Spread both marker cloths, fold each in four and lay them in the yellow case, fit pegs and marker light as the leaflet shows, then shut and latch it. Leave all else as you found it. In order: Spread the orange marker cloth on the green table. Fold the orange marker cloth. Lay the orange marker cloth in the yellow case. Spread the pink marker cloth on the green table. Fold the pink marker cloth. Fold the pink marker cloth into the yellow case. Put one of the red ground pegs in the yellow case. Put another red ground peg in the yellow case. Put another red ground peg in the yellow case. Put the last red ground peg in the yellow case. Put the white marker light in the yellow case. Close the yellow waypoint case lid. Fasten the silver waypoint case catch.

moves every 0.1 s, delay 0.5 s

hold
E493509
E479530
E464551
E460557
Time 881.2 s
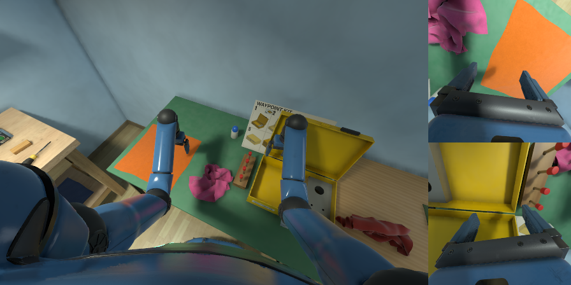C555 R576679361500600500401500517094e562641284 L451681369500600500401500517094e449647293 E510554

E471543
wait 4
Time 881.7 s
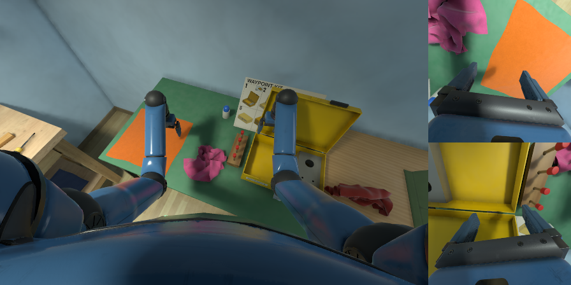C564 R560677372500600500400500505094e555638294 L435679365500600500400500505094e442644289 E503564

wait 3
B500503499
B501510497
B503518495
R497499500 B504525493
B505532491
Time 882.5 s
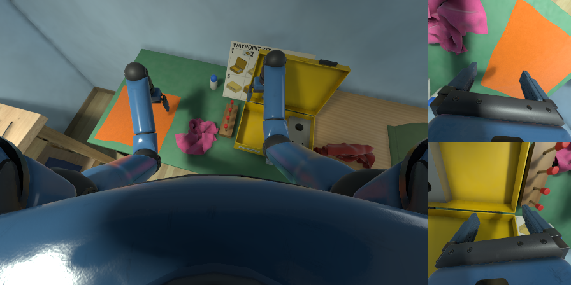C569 R552676376500600500400500500094e552637299 L428677363500600500400500500094e439643287 E500569

B506539490
B507545488
B507550486
B508555485
B509559484
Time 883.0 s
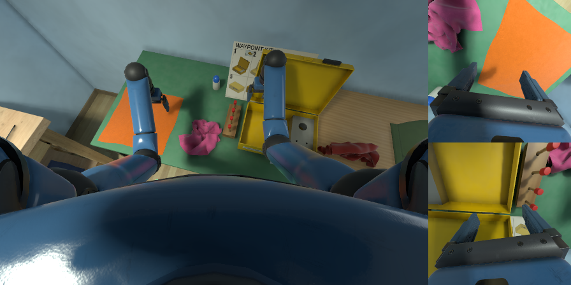C569 R552676376500600500400500500094e552637299 L428677363500600500400500500094e438643287 E500569

B510562482
B511565482
B511567482
B510567481
B510567481
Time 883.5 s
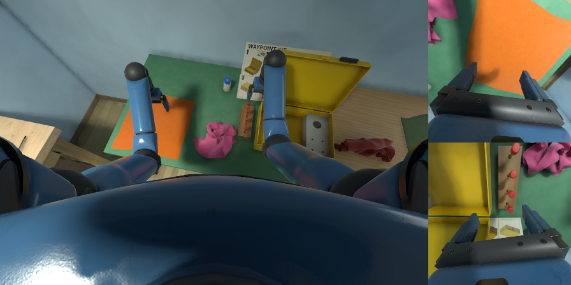C569 R552676376500600500400500500094e552637299 L428677363500600500400500500094e438643288 E500569

B510566482
B510564482
B510562483
B509558484
B508553485
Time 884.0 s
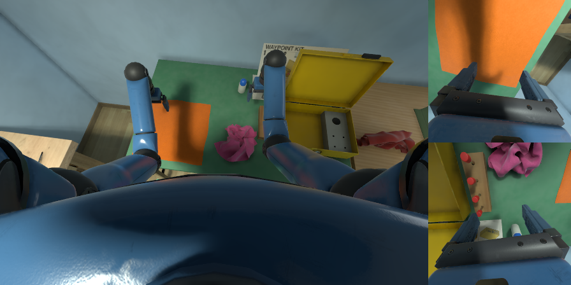C569 R552676376500600500400500500094e552637299 L428678363500600500400500500094e439643287 E500569

B508549486
B507543488
B505537490
B504530492
B503523494
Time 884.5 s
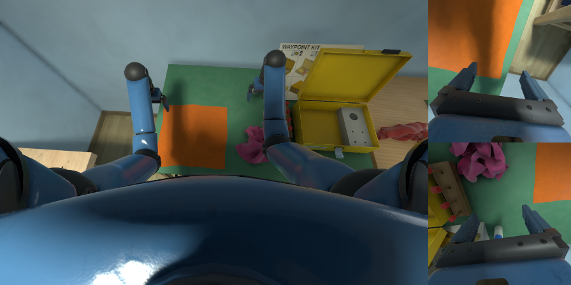C569 R553676376500600500400500500094e553637298 L429678363500600500400500500094e440643287 E500569

B502516496
B501508497
hold
hold
hold
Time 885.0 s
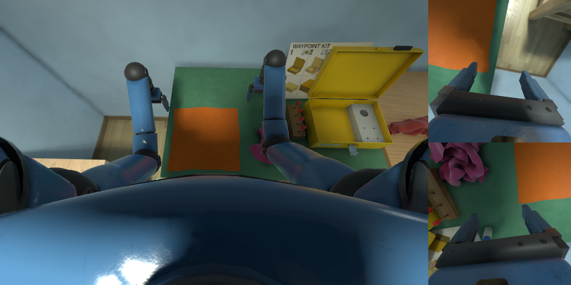C569 R553676376500600500400500500094e553637299 L429678363500600500400500500094e440643287 E500569

hold
hold
hold
hold
hold
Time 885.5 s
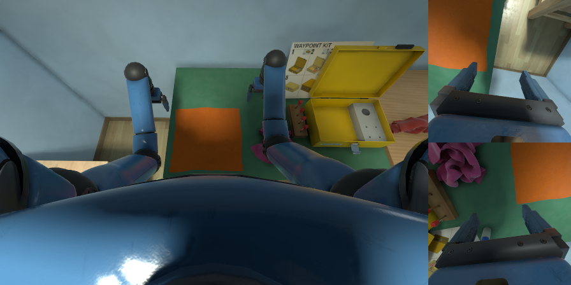C569 R552676376500600500400500500094e552637299 L428677363500600500400500500094e438643287 E500569

hold
R498502501500495500460 L502502502500505500460
R495505502500489500460 L504505506500511500460
R491509505500482500460 L507508510500518500460
R488512507500475500500 L509511514500525500500
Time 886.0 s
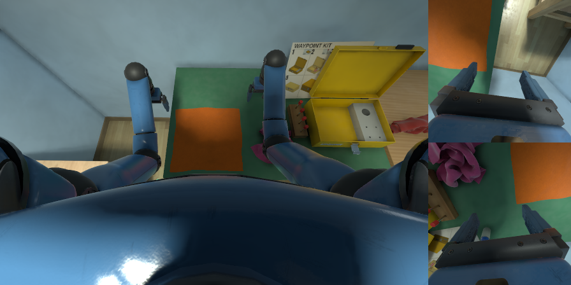C569 R553676376500600500400500500094e553637299 L429678363500600500400500500094e439643287 E500569

R487514507500471500460 L511513516500529500500
R487515507500470500463 L512513516500530500500
R487515507500469500500 L512513516501530500500
R487514508501469500500 L512513516501531500460
R486514507501469501500 L512513516501531500467
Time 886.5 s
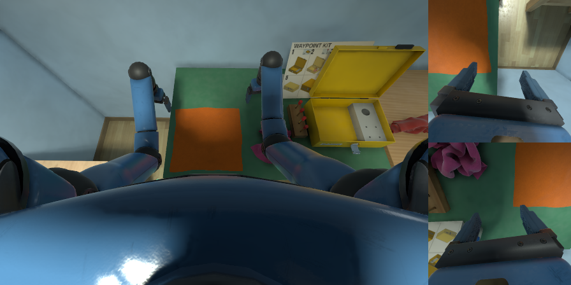C569 R549679378500600500402500478078e551637299 L431680366500600500402500521094e440642289 E500569

R486514507500470501500 L512513516500530500500
R486514508500470500500 L512513517500531500500
R486515508501469500500 L512513517501531500500
R487515507501470500500 L511513516501529500500
R488512506500473500500 L511511514500527500500
